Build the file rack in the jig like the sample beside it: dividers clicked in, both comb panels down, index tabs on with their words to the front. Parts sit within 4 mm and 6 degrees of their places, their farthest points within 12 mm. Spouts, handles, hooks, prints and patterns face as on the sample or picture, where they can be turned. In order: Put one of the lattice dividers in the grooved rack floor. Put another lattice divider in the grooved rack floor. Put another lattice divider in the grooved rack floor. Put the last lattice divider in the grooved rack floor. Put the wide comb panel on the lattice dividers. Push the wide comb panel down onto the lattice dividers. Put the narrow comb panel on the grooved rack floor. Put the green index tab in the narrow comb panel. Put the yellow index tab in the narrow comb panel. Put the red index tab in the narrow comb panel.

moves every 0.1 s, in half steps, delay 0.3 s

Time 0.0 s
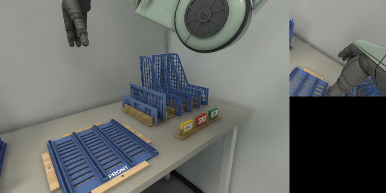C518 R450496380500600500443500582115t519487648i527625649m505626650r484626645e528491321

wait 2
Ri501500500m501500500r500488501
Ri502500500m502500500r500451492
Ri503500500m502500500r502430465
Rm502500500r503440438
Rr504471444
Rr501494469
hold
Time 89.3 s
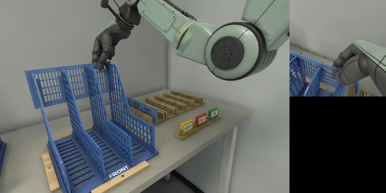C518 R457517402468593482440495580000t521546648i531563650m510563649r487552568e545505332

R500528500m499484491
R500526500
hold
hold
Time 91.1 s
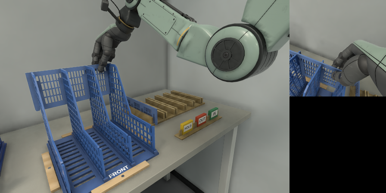C518 R457519403469593482440495580001t521544648i532564650m507564650r487552568e545506331

Rt499490501i500512500m500512500r500498505
Rt499489501i499511500r500497508
Rt499494501i499507500m501507500r500497508
R500496500t499500500r500499506
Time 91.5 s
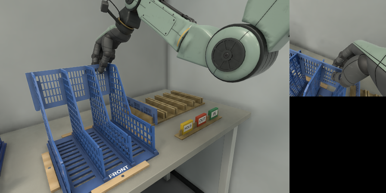C518 R457520402469593481440496580006t521542647i532568650m507568649r487552568e545506331

R500484500504494499500i499500500r500500504
R500468500507486499500
R500448500512478498500
R501434502516472497500
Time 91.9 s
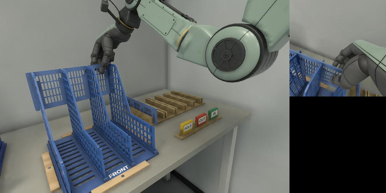C518 R457519402469593482439495579023t520535648i531577650m507577649r487549578e545506331

R513440507517468499500
R529456513517466499500
R546474522517466499500
R560488529516468497500
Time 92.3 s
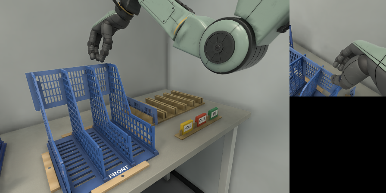C518 R457507403473595487426488566022t519536648i531577650m508577649r487549579e543503335

R568500533516468497500
R566504534517466499500
R561508530516466497500
R555514527516468497500
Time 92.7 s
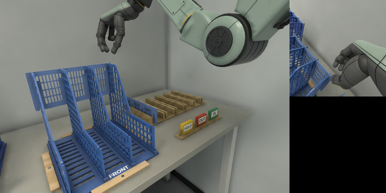C518 R469502408477597493411482543022t519536648i530577650m508577649r487549579e547500341

R547522523516468497500
R540528521516468497500
R534536519519468498500
R527544517519468498500
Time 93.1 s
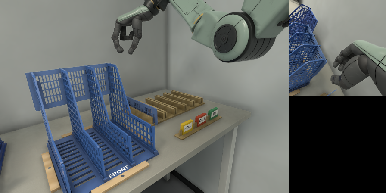C518 R482505415479598501404479516022t519536648i530577650m508577649r487549579e553499347

R519552513516466497500
R512558511517466496500
R503566507519468498500
R499570506519468498500
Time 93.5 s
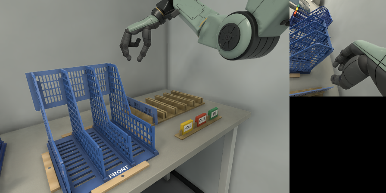C518 R488512419479597508402480492022t519536648i530577650m508577649r487549579e557498349

R495574504519468498500
R493576503517468499500
R494574502516468497500
R495566504516470497500
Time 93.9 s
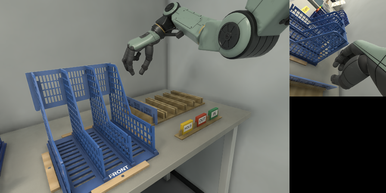C518 R490527421478596516408485465022t519536648i530577650m508577649r487549579e557498350

R497552503514478499500
R498534501510486500500
R500516500
R500504500502498499500
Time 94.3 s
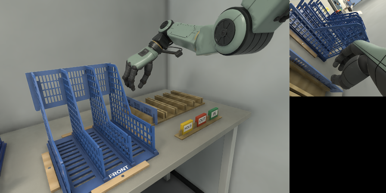C518 R488544422474594523420493440022t519536648i530577650m508577649r487549579e556496352

R500500500
hold
R500502500
R500518500
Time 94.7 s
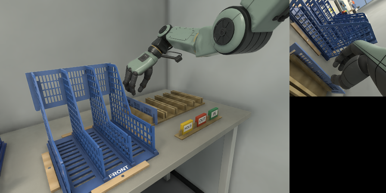C518 R488548423474593525423495436022t519536648i530577650m508577649r487549579e555495352

R500538500
R498550501
R498554501i500499500m501499500
R499546498t500503500i500496500m501496500
R500534497500500500500i500496500
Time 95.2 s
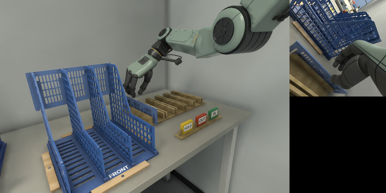C518 R488552423474593525423495436022t519536648i530577650m508577649r487549579e555495352

R502518499t500503500i500495500m500496500
Rt500503500i500495500m500496500
Ri500495500m500496500
Rt500503500i500495500m500496500
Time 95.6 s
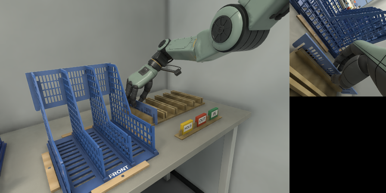C518 R487562423474593524423495436017t519538648i531574650m509574649r487549579e554494353

Rt500503500i500495500m500496500
Rt500503500i500495500m500496500
Rt500503501i500495500m500495501
Rt500503500m500495500
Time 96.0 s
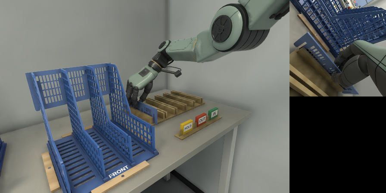C518 R488563423474593524423495436009t520541648i531568650m508569649r487549579e554494353

Rt500501499i500498499m500500499
Rt500505498i499497498m499500498r500500498
R498498501t501509497i499496498m499499498r500500496
R498488501t501509497m499497499
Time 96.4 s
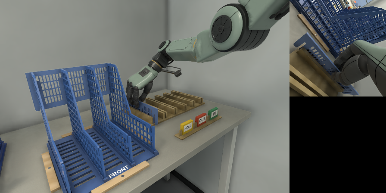C518 R488563423474593524423495436002t520543649i531564651m509564650r487549579e554494353

R500476500i499495498r500500497
R502464499i498494498r500500497
R502458499r500500497
R500464500t501508498r500501497
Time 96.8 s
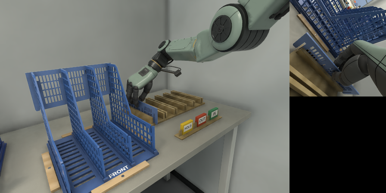C518 R487562423474593524423495437000t520545648i531564650m508564649r487549576e554494353

R498476501r500501497
R498488501
R500496500m500497498r500501497
hold
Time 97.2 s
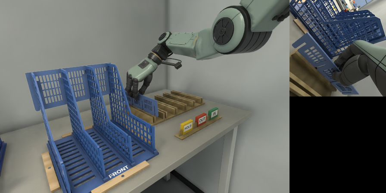C518 R488554423474593525423495436000t519544648i530563650m507564649r487549572e555495352

hold
R507482492498506501500t501513495i499493497m500494497r500501499
R513466481498514501500t502515495i499492497m500493497
R519456472500520500500t502516495i498491497
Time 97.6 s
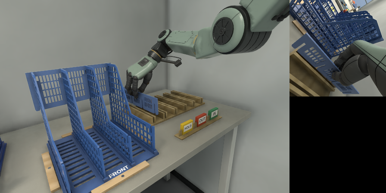C518 R488552423474593524423495436000t519544648i530563650m508564649r487551569e555495352

R522452467500522500500
R523454465501522502500
R526462459501526502500
R529466450498530501500
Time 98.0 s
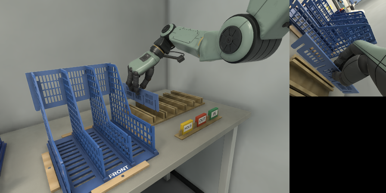C518 R490547420475593526419494442000t520545648i531563650m508564649r487552568e558501346

R533474442498532501500
R535486435500534500500
R534494431500536500500
R534498431498536501500
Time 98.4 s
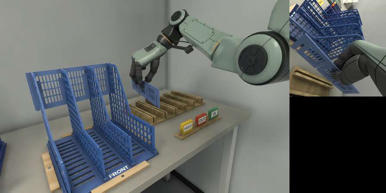C518 R496537410481593531408494462000t520545648i530563650m508564649r487552568e563510332

R530500432498534501500
R524500431500534500500
R513500430501534502500
R502500429501534502500
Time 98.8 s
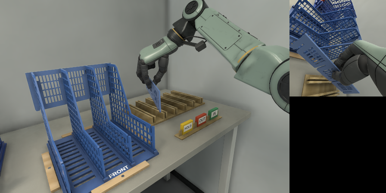C518 R503534397488593535401493485000t520545648i530563650m508564649r487552568e570519312

R492500429500536500500
R480500431500536500500
R471500436501532502500
R463502442500526503500
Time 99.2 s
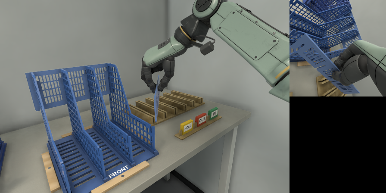C518 R508534382497593537401492512000t520545648i530563650m508564649r487552568e577522293

R460502447498524501500
R457500450500526500500
R454502450498526501500
R452502447498524501500
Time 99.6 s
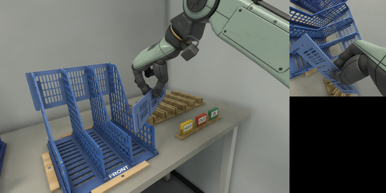C518 R503534366506593537408491539000t520545648i530563650m508564649r487552568e584522284

R452502444500526500500
R448502442500528503500
R445504442498530501500
R447508445498530501500
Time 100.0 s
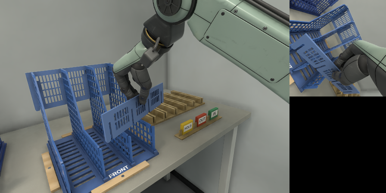C518 R493535354513593535418491556000t520545648i530563650m508564649r487552568e581522287

R459512459498522501500
R473516476500514500500
R488510489500508500500
hold
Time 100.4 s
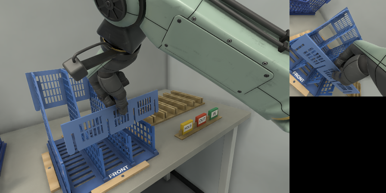C518 R481536341520593531433490573000t520545648i530563650m508564649r487552568e570522290

hold
R498506501497500503500
R498512501495502504500
R500514503
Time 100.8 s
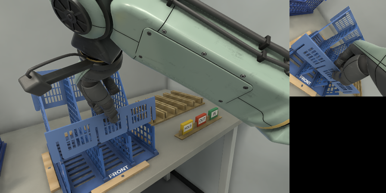C518 R478538337522593530438490578000t520545648i530563650m508564649r487552568e566521290

R501516502m499492496r500500499
R503520500
R500524500
R500528500
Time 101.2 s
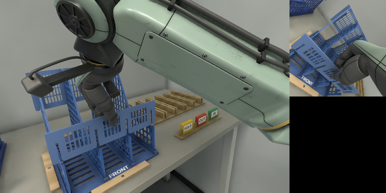C518 R477540338521594528439490579000t520545648i530563650m508564649r487552568e566521290

R500532500
R500530500
R500524500
R502514499
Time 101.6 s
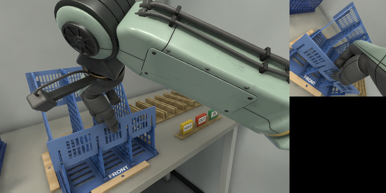C518 R478545338521594528439490579000t519545648i530562650m508563649r487552567e568521289

hold
hold
hold
R500506503t502514495i499493497m499493497
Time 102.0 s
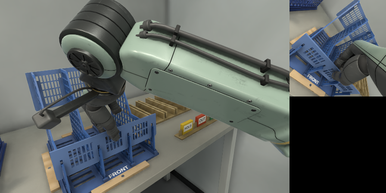C518 R478550338521594528439490579000t519545648i530562650m508563649r487552567e570522289

R500514503
R501518502t502512496i499494497m499494497
R500520500500498500500
R500522500t502512496m500495497
R501530502i498495498
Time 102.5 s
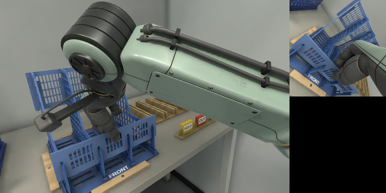C518 R478552338521594528439490579000t520545648i531563650m508563649r487552567e570522289

R501530502m500496498
R500526503t502511496m499495498
R500514500t502511497
hold
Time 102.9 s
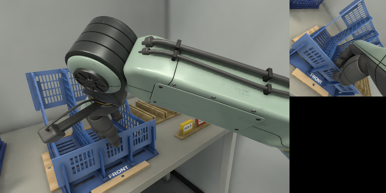C518 R478556338520594528438490578000t520545648i531563650m508563648r487552567e571522289

R501508502
hold
Rt502508498i499496499m500496499
R501504502t501503499i500499499m500499499
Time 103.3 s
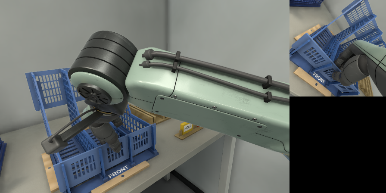C518 R478559338520594528438490578000t519545648i530563650m508564649r487552567e572522289

R501502502t500499500i500501500m500501500
hold
Rt500499500i500501500m500501500
Rt500499500i500501500m500501500
Rt500497500i500503500m500503500
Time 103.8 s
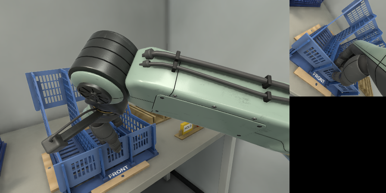C518 R478559338520594528438490578002t519544648i530564650m508565649r487552567e572522289

Rt500492500i500509500m500508500r500499504
Ri500511500m500510501r500498506
Rr500499507
Rt500499500r500499507
R500496500i500502500m500502500r500499506
